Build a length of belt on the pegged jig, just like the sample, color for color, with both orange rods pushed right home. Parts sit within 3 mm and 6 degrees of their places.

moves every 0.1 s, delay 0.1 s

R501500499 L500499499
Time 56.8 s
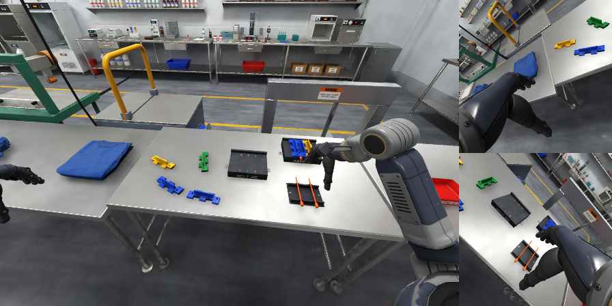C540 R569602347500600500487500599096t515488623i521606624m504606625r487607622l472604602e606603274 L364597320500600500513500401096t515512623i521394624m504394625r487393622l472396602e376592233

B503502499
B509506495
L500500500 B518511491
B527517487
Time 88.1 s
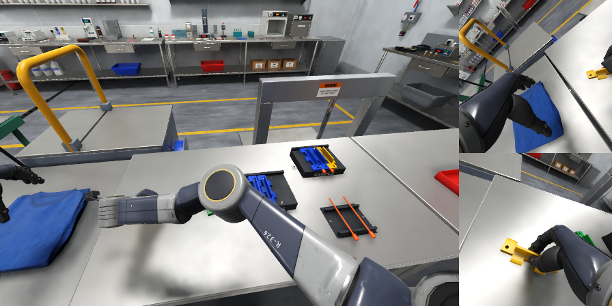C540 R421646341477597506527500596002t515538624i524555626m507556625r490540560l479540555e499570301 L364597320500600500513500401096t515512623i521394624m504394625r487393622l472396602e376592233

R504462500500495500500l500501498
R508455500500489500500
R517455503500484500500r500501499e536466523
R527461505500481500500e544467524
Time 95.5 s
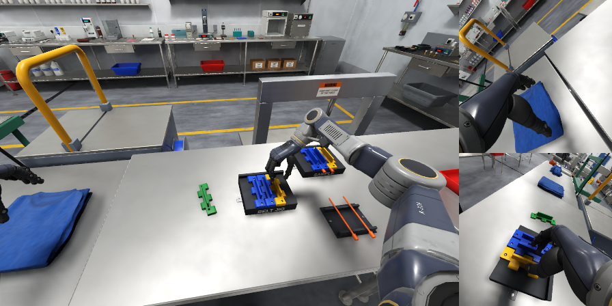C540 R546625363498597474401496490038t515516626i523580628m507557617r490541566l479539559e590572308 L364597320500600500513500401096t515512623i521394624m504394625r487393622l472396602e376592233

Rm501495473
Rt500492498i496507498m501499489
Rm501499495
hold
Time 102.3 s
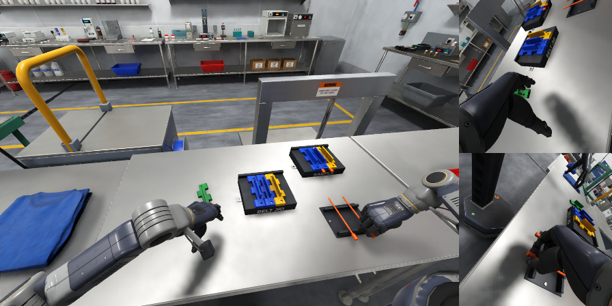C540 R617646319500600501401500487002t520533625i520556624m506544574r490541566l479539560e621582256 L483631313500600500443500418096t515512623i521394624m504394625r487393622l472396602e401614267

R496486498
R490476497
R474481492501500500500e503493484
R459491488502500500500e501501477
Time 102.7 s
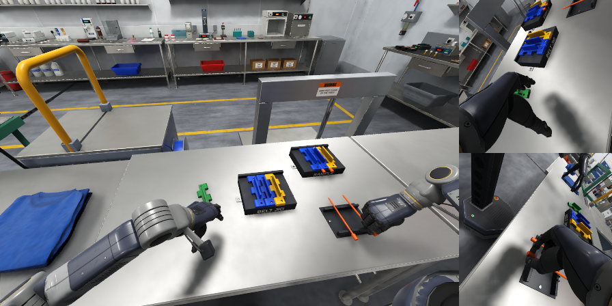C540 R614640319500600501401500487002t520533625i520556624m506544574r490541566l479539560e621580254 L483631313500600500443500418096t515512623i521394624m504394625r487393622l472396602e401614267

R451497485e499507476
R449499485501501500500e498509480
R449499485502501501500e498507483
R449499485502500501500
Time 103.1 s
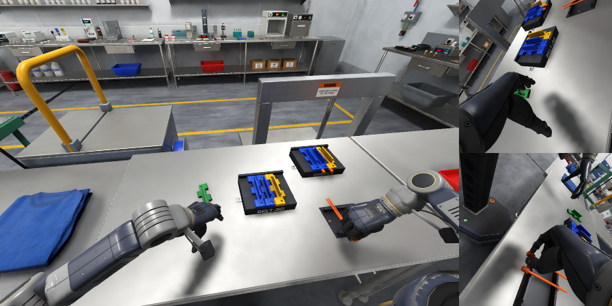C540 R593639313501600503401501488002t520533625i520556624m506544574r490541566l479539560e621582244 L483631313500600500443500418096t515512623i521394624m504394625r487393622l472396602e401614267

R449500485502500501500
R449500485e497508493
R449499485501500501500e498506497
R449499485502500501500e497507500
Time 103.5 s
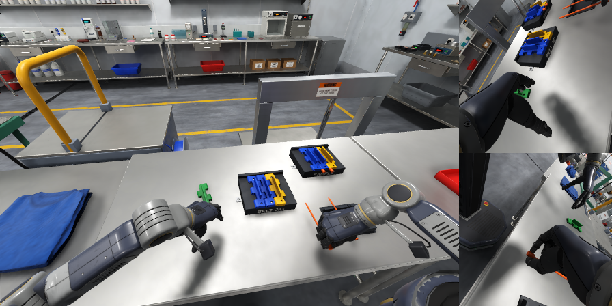C540 R571640307500600505401501488002t520533625i520556624m506544574r490541566l479539560e620585239 L483631314500600500443500418096t515512623i521394624m504394625r487393622l472396602e401614267

R449500485e498509502
R450500485502500500500e498508509
R454500488e499509513
R460500492501500501500e497509518
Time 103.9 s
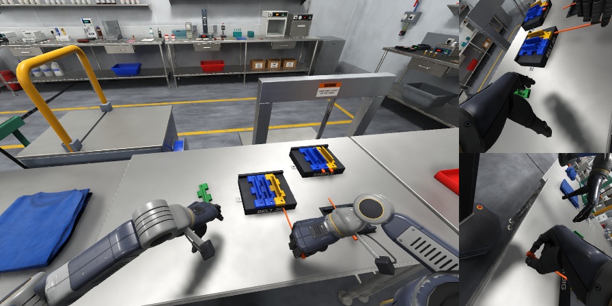C540 R549640301500600508401501488002t520533625i520556624m506544574r490541566l479539560e619589241 L483631314500600500443500418096t515512623i521394624m504394625r487393622l472396602e401614267

R471503500e497508520
R483505508
R493503507
R498500502
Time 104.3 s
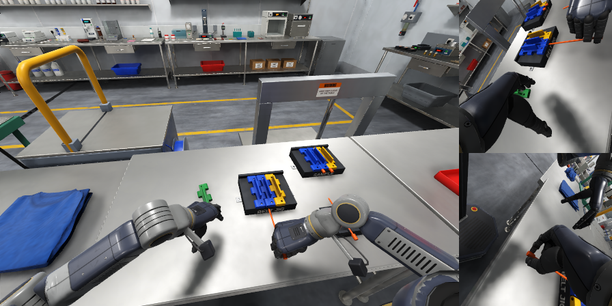C540 R539642303499600508401500488002t520533625i520556624m506544574r490541566l479539560e618592249 L483631314500600500443500418096t515512623i521394624m504394625r487393622l472396602e401614267

hold
hold
R500500499
hold
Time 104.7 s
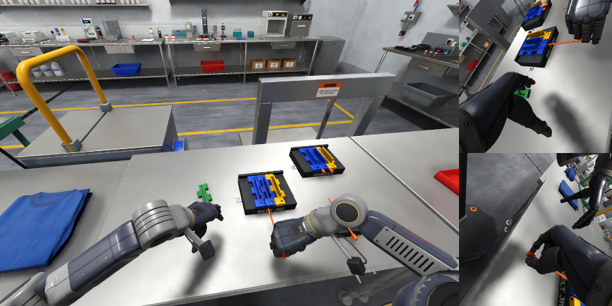C540 R538641303499600508401500488002t520533625i520556624m506544574r490541566l479539560e618592250 L483631313500600500443500418096t515512623i521394624m504394625r487393622l472396602e401614267

R500501500
hold
R500500499
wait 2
R499500505
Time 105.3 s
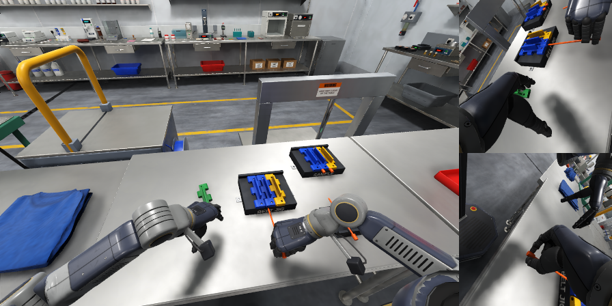C540 R539642303499600508401500488002t520533625i520556624m506544574r490541566l479539560e618593250 L483631313500600500443500418096t515512623i521394624m504394625r487393622l472396602e401614267

R499501511
R498500513
R498498512
R497498516
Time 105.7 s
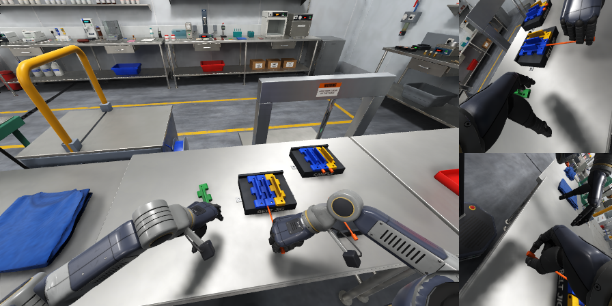C540 R538642307499600508401500488002t520533625i520556624m506544574r490541566l479539560e617593254 L483631313500600500443500418096t515512623i521394624m504394625r487393622l472396602e401614267

R497499521
R496500525
R496500527500500499500e494496529
R495499528e493495529
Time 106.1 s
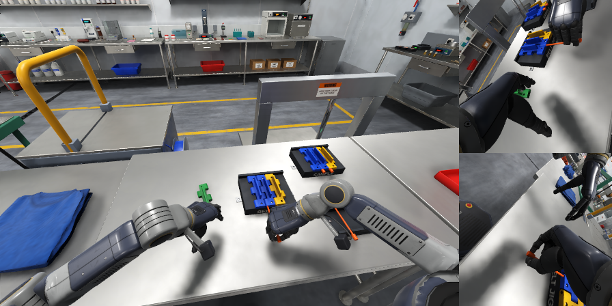C540 R537642316499600508401500488002t520533625i520556624m506544574r490541566l479539560e615594262 L483631313500600500443500418096t515512623i521394624m504394625r487393622l472396602e401614267

R496499528500500500500e492497526
R496499527
R496499527
R496499525
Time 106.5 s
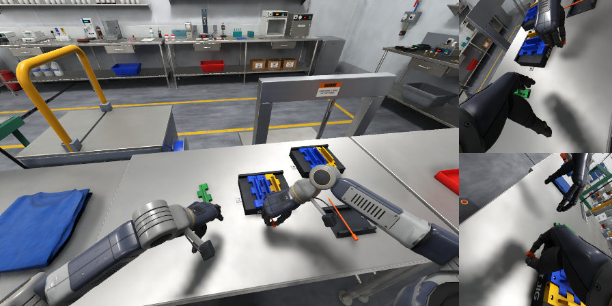C540 R536642329499600507401500488002t520533625i520556624m506544574r490541566l479539560e612592274 L483631313500600500443500418096t515512623i521394624m504394625r487393622l472396602e401614267

R496500523
R497499518
R498499513e495496512
R499499509
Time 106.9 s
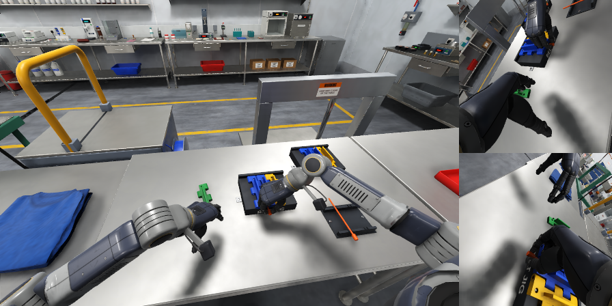C540 R534642339499600507401500488002t520533625i520556624m506544574r490541566l479539560e608592282 L483631313500600500443500418096t515512623i521394624m504394625r487393622l472396602e401614267

R499500506
R499499503
hold
hold
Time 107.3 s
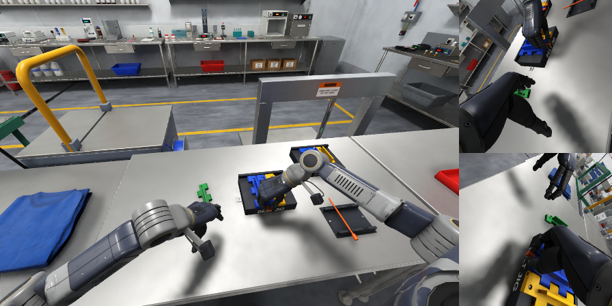C540 R534641342499600507401500488002t521533625i520556624m506544574r490541566l479539560e607591285 L483631313500600500443500418096t515512623i521394624m504394625r487393622l472396602e401614267

hold
Rt499501500i500497499
Rt499500500i500499500
Rt500499500i500502500
R500499500t500498500i500503500
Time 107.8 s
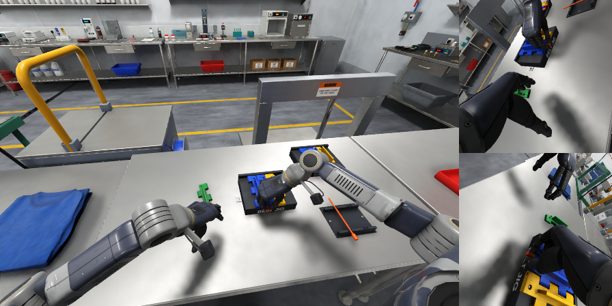C540 R534641342499600507401500488003t521532625i521557624m506544574r490541566l479539560e607591285 L483631313500600500443500418096t515512623i521394624m504394625r487393622l472396602e401614267

Rt500496500i501504500
Rt498492500i499508501
R500498497t495492499i497511501
R500496494t493493499i496511501
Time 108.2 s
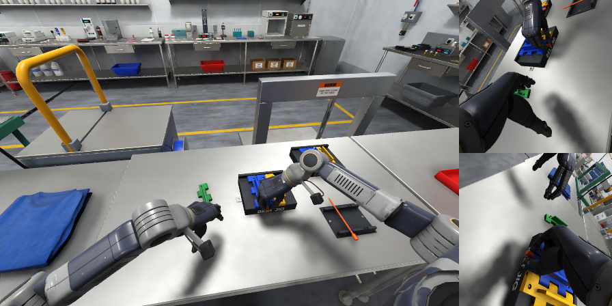C540 R534641342499600508401500488009t522529625i521561624m506544574r490541566l479539560e607591285 L483631313500600500443500418096t515512623i521394624m504394625r487393622l472396602e401614267

R501488491t492496499i494509501
R503480488t494498499i496503500
R513475485t499501500i499497500
R524474482499500500500t501502501i500495500e516486481
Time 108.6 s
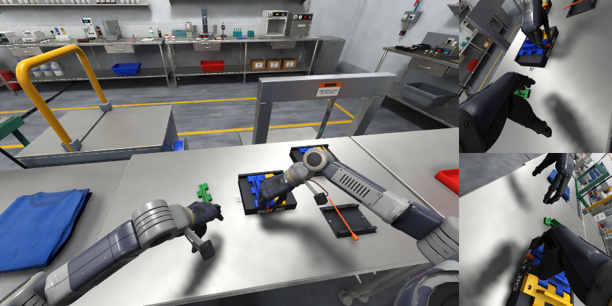C540 R535637339499600508401500488021t513522624i515573626m506544574r490541566l479539560e609589282 L483631313500600500443500418096t515512623i521394624m504394625r487393622l472396602e401614267

R536482482t502503501e517489474
R546491484498500500500e515495470
R550496485e512498469
R550497485498499499500e510496472
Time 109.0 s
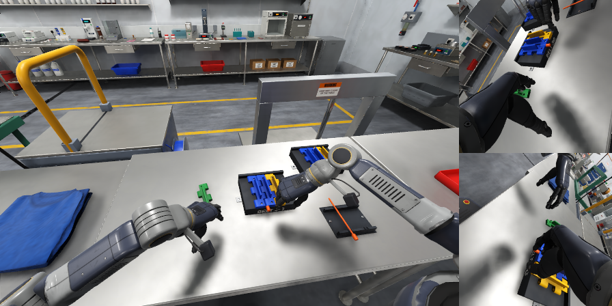C540 R549629332499600506401500488016t514525625i515569626m506544574r490541566l479539560e616585271 L483631313500600500443500418096t515512623i521394624m504394625r487393622l472396602e401614267

R549497485e508495475
R550497486498500499500e507495476
R550497486e506494478
R550497486498500499500e505493481
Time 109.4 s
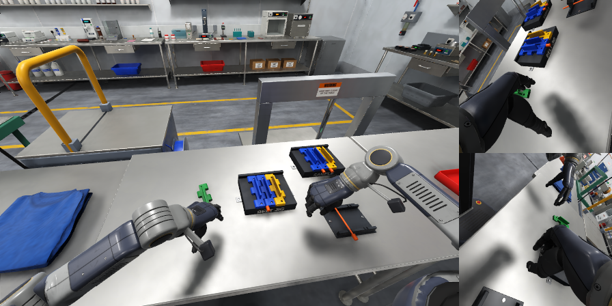C540 R572628326500600504401500488016t515525625i515569626m506544574r490541566l479539560e620584258 L483631313500600500443500418096t515512623i521394624m504394625r487393622l472396602e401614267

R549498485e504492483
R547502486498500500500
R540513488
R530522491499499499500
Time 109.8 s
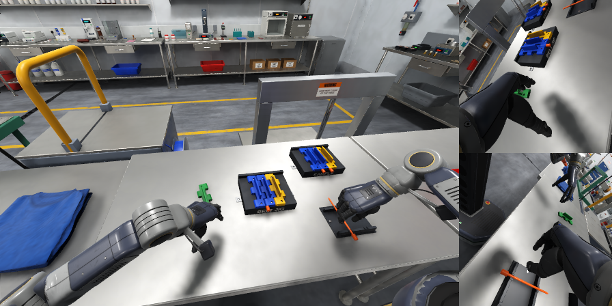C540 R593628320499600502401500488016t515525625i515569626m506544574r490541566l479539560e621581250 L483631313500600500443500418096t515512623i521394624m504394625r487393622l472396602e401614267

R517524494
R507520497499500499500e498506501
R501511499e500500502
R499503499e500499501
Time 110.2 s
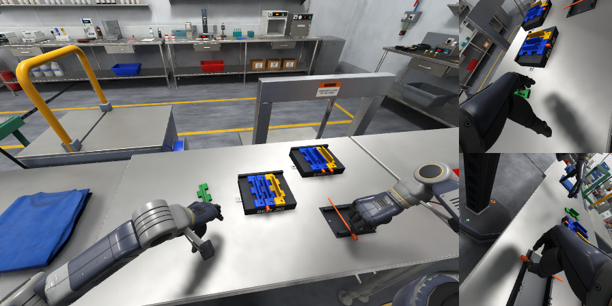C540 R602637317500600500401500487016t515525625i515569626m506544574r490541566l479539560e620585249 L483631313500600500443500418096t515512623i521394624m504394625r487393622l472396602e401614267

hold
hold
hold
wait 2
R498498499
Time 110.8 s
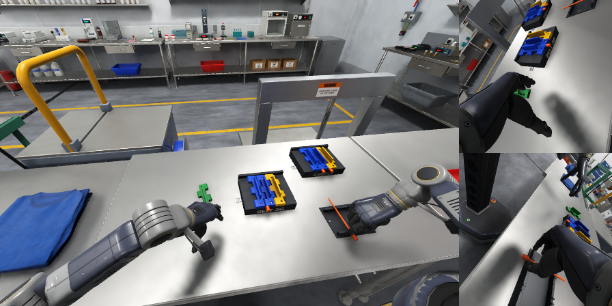C540 R602639317500600500401500487016t515525625i515569626m506544574r490541566l479539560e620585249 L483631313500600500443500418096t515512623i521394624m504394625r487393622l472396602e401614267

hold
hold
hold
R499506499t500503499i500497499
R499513499t501507498i501492498m500500499r500500498l500500498
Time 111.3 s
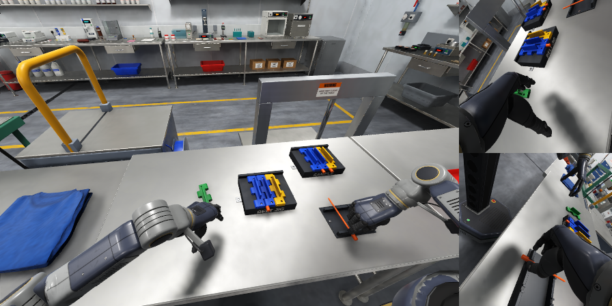C540 R602638317500600500401500487016t515525625i515569626m506544574r490541566l479539560e620585249 L483631313500600500443500418096t515512623i521394624m504394625r487393622l472396602e401614267

R499515500500499500500t500502500i500498500m500500501r500499500l500500499
R499514500t501505499i501495499m500500499r500500499l500500499
R499511499t501508498i501492498m500500497r500500497l500500498
R499508498t500498501i500502501m500500501r500500501l500500501
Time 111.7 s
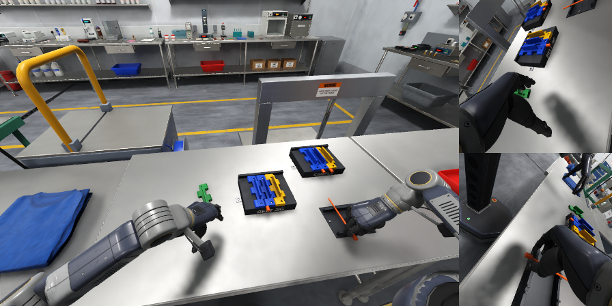C540 R602645317500600500401500487009t515530624i516564625m506543574r490540565l479539559e619588250 L483631313500600500443500418096t515512623i521394624m504394625r487393622l472396602e401614267

R499504498i499505502m500500502
R499501499
hold
hold
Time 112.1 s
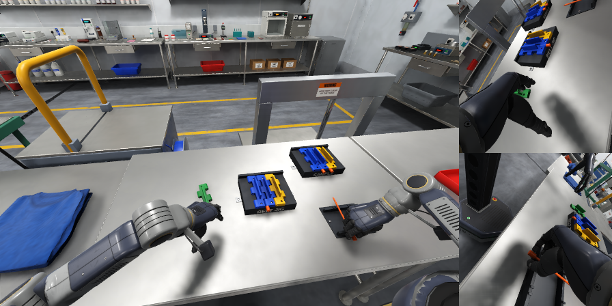C540 R602647317500600500401500487010t515529625i515565626m506543574r490540566l478539559e619589250 L483631313500600500443500418096t515512623i521394624m504394625r487393622l472396602e401614267

Rt504506500i502496500
Ri502494499
Ri502494499
Ri502494499
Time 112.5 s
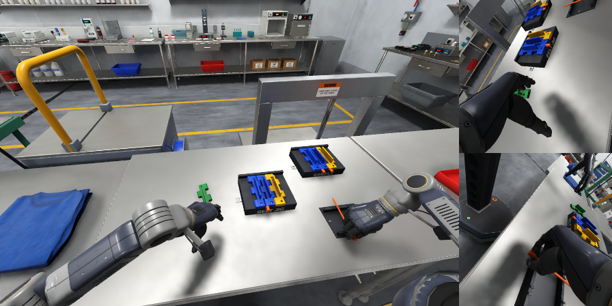C540 R602647317500600500401500487005t518532625i517562626m506543574r490540566l478539559e619589250 L483631313500600500443500418096t515512623i521394624m504394625r487393622l472396602e401614267

Rt500501500i501494498
Ri501494498
Rt500502500i501494498
Rt500504499
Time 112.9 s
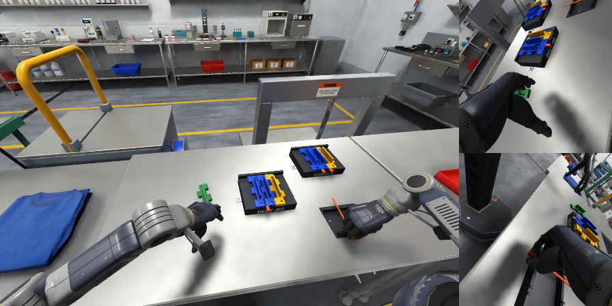C540 R602647317500600500401500487002t519533625i518558625m506543574r490540566l478539559e619589250 L483631313500600500443500418096t515512623i521394624m504394625r487393622l472396602e401614267

Rt500505499i501494498
Rt501505498
hold
hold
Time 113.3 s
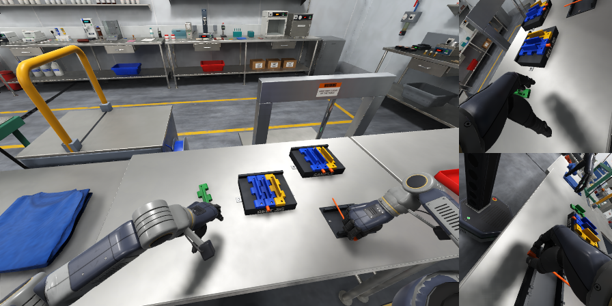C540 R602647317500600500401500487001t519535625i520558625m506544574r490540566l478539559e619589250 L483631313500600500443500418096t515512623i521394624m504394625r487393622l472396602e401614267

R497486498e503492498
R491475496e504489495
R476479491501499500500e502496490
R462490485502497500500e499504486
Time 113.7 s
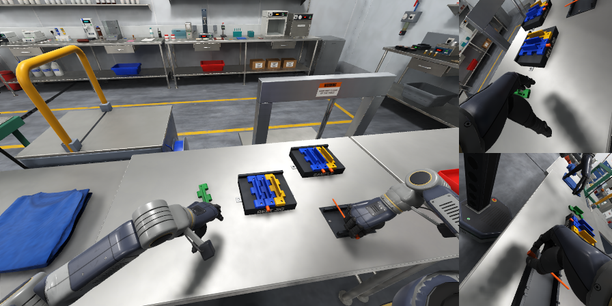C540 R600642317500600500401500487001t520534624i520557625m506543574r490540566l478539560e620586249 L483631313500600500443500418096t515512623i521394624m504394625r487393622l472396602e401614267

R453497483502496500500e497509486
R451499483502497500500e496510488 L499499499
R451500483502497501500e496510490
R452500482502497501500e496510493
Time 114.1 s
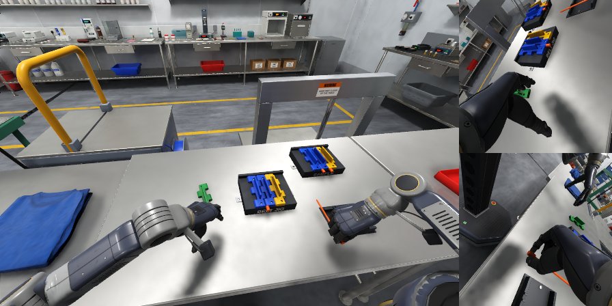C540 R582639311501600503402502482001t520534624i520557625m506543574r490540566l478539560e619589243 L483631313500600500443500418096t515512623i521394624m504394625r487393622l472396602e401614267

R452500482502497501500e496510496
R452500483502496501500e496510501
R456500485502497501500e496509505
R462501490502498501500e497508508
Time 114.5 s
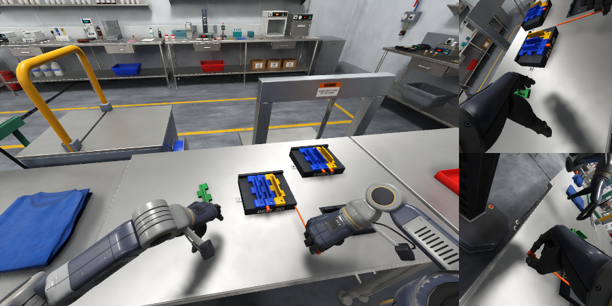C540 R561640304500600506403501477001t520534624i520557625m506544574r490540566l478539560e617593241 L483631313500600500443500418096t515512623i521394624m504394625r487393622l472396602e401614267

R473503499
R484505507500499500500
R493504507
hold
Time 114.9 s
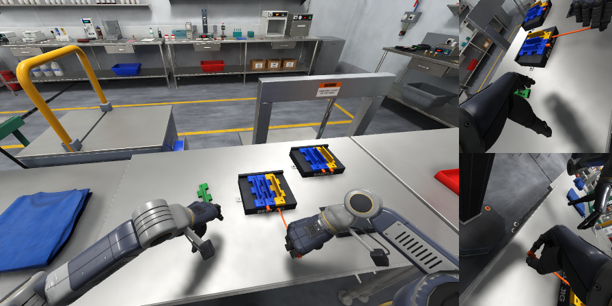C540 R549641303500600508403501475001t520534624i520557625m506544574r490540566l478539560e616596247 L483631314500600500443500418096t515512623i521394624m504394625r487393622l472396602e401614267

hold
hold
hold
hold
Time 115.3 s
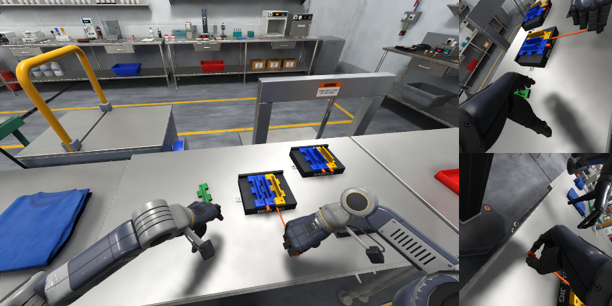C540 R549641304499600508403501475001t520534624i520557625m506544574r490540566l478539560e616596248 L483631313500600500443500418096t515512623i521394624m504394625r487393622l472396602e401614267

R503501500
R506502501
R504501502
R500500504
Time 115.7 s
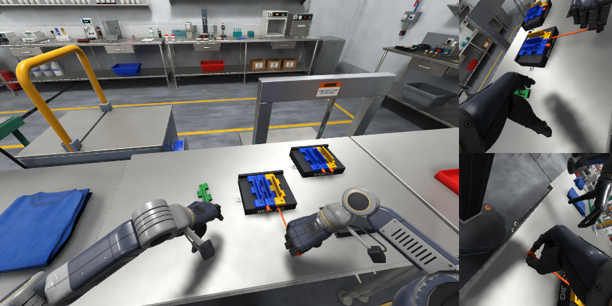C540 R550642304499600508403501475001t520534624i520557625m506544574r490540566l478539560e616596247 L483631313500600500443500418096t515512623i521394624m504394625r487393622l472396602e401614267

R498499507
R497499508
R495499509500503500500
R492499510500505501500
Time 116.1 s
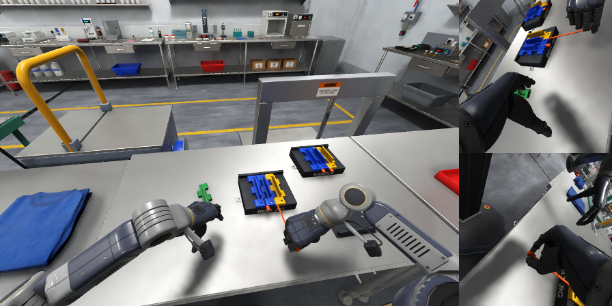C540 R550642308499600507403501475001t520534624i520557625m506544574r490540566l478539560e616596250 L483631313500600500443500418096t515512623i521394624m504394625r487393622l472396602e401614267

R492499515500504501500
R494499521
R496499526e497496527
R496499527e496494528
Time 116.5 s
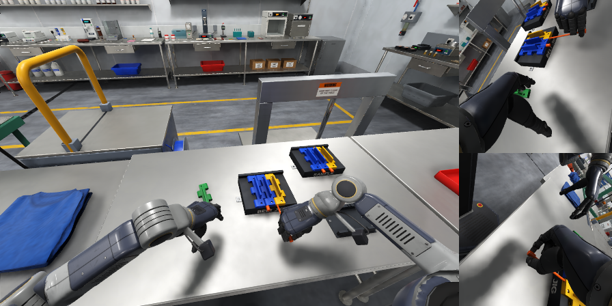C540 R547642316499600507402500480001t520534624i520557625m506544574r490540566l478539560e615598257 L483631313500600500443500418096t515512623i521394624m504394625r487393622l472396602e401614267

R496499527
R496500527
R496500527
R496499527
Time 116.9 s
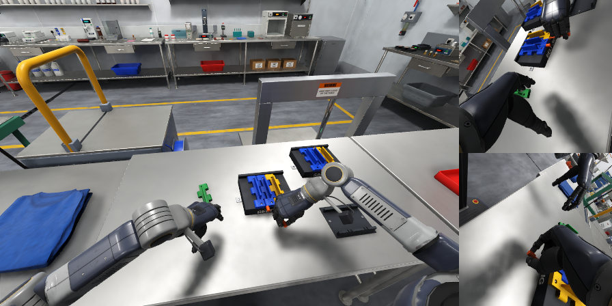C540 R545642328499600507402500480001t520534624i520557625m506544574r490540566l478539560e612596268 L483631313500600500443500418096t515512623i521394624m504394625r487393622l472396602e401614267

R496499526e492494525
R496499523
R497499518
R498499513
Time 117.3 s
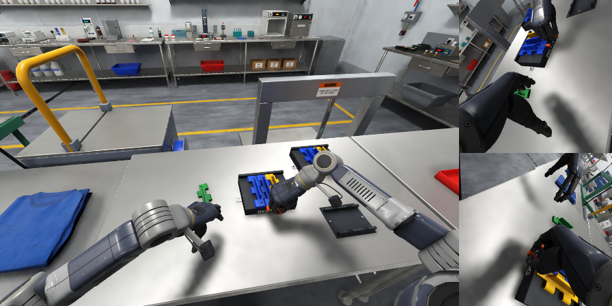C540 R544642339499600507402500480001t520534624i520557625m506544574r490540566l478539560e609594278 L483631313500600500443500418096t515512623i521394624m504394625r487393622l472396602e401614267

R498499509
R499499506
hold
Rt498501500
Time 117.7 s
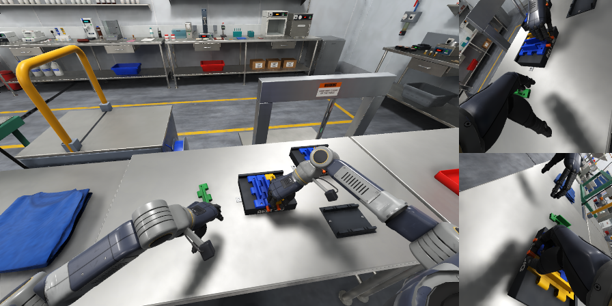C540 R543642343499600507402500480001t521534624i520557625m506544574r490540566l478539560e607594282 L483631313500600500443500418096t515512623i521394624m504394625r487393622l472396602e401614267

Rt496502501
Rt495503500
Rt497503500i500496499
Rt499501499i500499499
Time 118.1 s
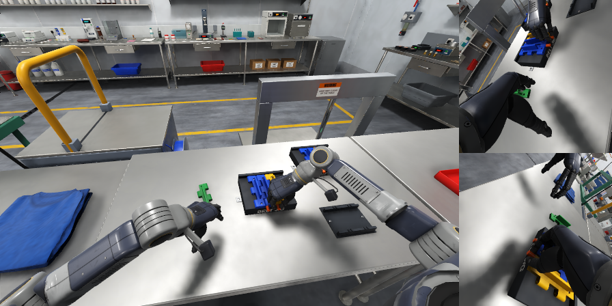C540 R543642343499600507402500480002t520533625i520557624m506544574r490540566l478539560e607594283 L483631313500600500443500418096t515512623i521394624m504394625r487393622l472396602e401614267

R500499501t500499499i500501500
Rt500498499i500502500
Rt499496500i500503500
Rt499496500
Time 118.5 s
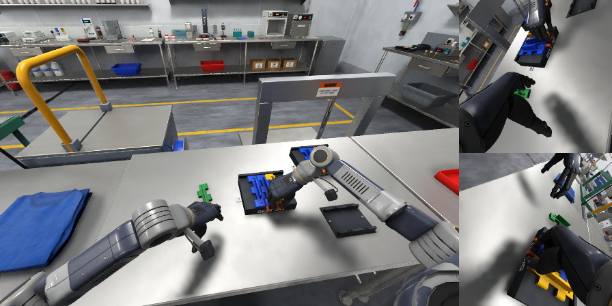C540 R543642343499600507402500480003t522533624i520559625m506544574r490540566l478539560e607594283 L483631313500600500443500418096t515512623i521394624m504394625r487393622l472396602e401614267

R500499499
R500498497t498496500
R500496496
R500489495i500499500
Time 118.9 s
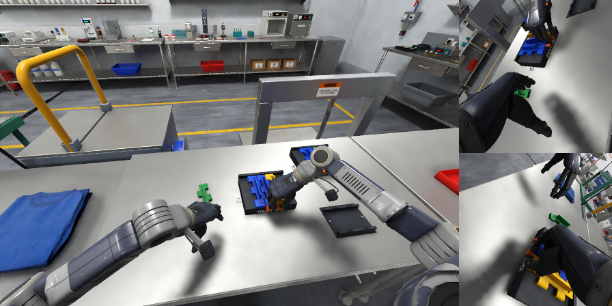C540 R543641343499600507402500480008t521530624i520561624m506544574r490540566l478539560e607593282 L483631313500600500443500418096t515512623i521394624m504394625r487393622l472396602e401614267

R501481494e505490500
R506472489t498500500i498501500e509486496
R512467483t496500500i497503501e512486490
R522471476i497503501e515489479
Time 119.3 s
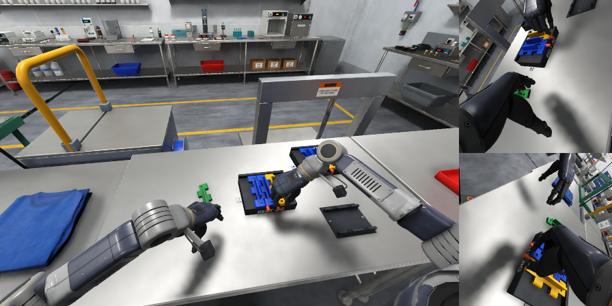C540 R545632340499600508402500480009t519528624i519561625m506544574r490540566l478539560e610590280 L483631313500600500443500418096t515512623i521394624m504394625r487393622l472396602e401614267

R531477471t497500500i497502500
R533481470i498501500
R529484473
R522488479t499501500
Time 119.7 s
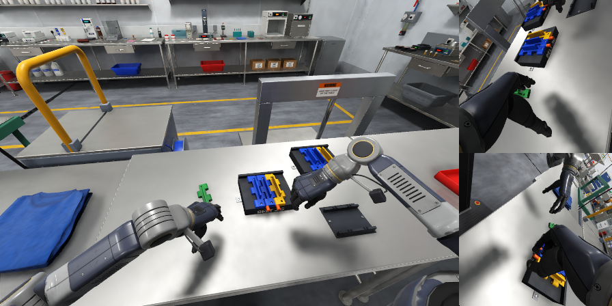C540 R558622328499600508402500480011t516528624i516564625m506544574r490540566l478539560e616587268 L483631313500600500443500418096t515512623i521394624m504394625r487393622l472396602e401614267

R516492485
R508495491e504495491
R502498496
hold
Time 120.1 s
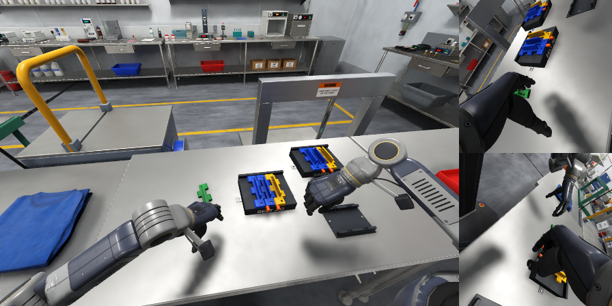C540 R564619323499600508402500480010t515529624i515564625m506544574r490540566l478539560e619586260 L483631313500600500443500418096t515512623i521394624m504394625r487393622l472396602e401614267

hold
hold
hold
hold
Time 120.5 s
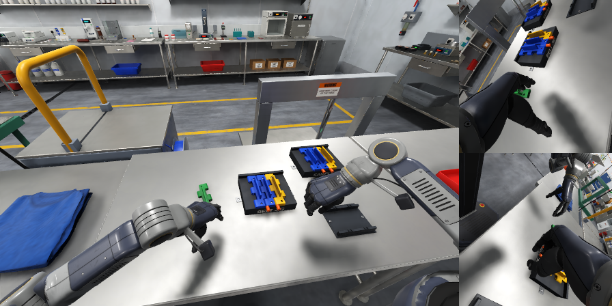C540 R564619323499600507402500480010t515529624i515564625m506544574r490540566l478539560e619585260 L483631313500600500443500418096t515512623i521394624m504394625r487393622l472396602e401614267

hold
hold
hold
